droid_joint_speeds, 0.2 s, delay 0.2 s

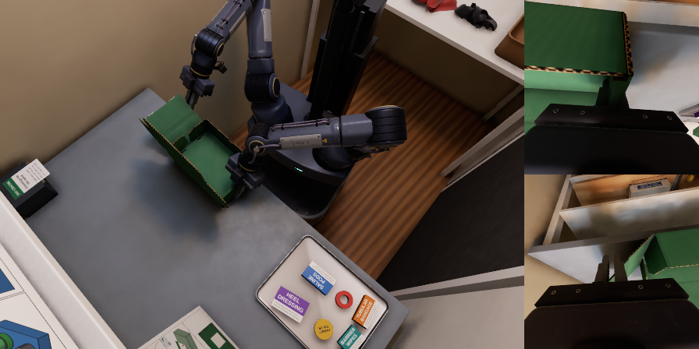R joints -18 -36 -14 127 -40 58 23, 303 -337 61, 56 -11 -82, 20 98 1, 8. L joints -23 27 27 100 -52 56 61, 460 -30 22, 47 -9 -88, 18 98 -1, 9. Torso joints 254. Base. Camera 710 237 947, -34 -23 -91, -56 83 0

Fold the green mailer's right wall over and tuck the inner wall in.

[-0.01, 0.24, 0.35, -0.38, 0.20, 0.41, 0.16, 0.71, 0.00, 0.00, 0.00, 0.00, 0.00, 0.00, 0.00, 0.96, 0.000, 0.000, 0.000, 0.00]
